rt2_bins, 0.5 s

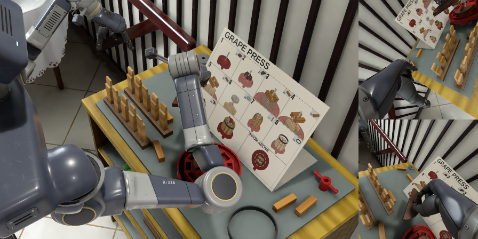R 520 30 223, -7 15 -99, 87 49 1, 1, tips 15 35 124, 17 56 126, 6 45 62, -10 42 56, -22 42 51. L 472 359 181, 0 0 -100, -82 57 0, 65, tips 15 9 124, 15 -99 126, 6 -44 74, -10 -40 66, -22 -39 60. Base. Camera -27 -725 1143, 38 55 -75, 82 -57 0

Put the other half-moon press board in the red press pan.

0 114 38 151 128 128 80 255 128 128 128 128 128 128 128 128 128 128 128 128 128 128 128 128 128 128 128 128 128 80 128 128 128 128 128 128 128 128 128 128 128 128 128 128 128 128 128 128
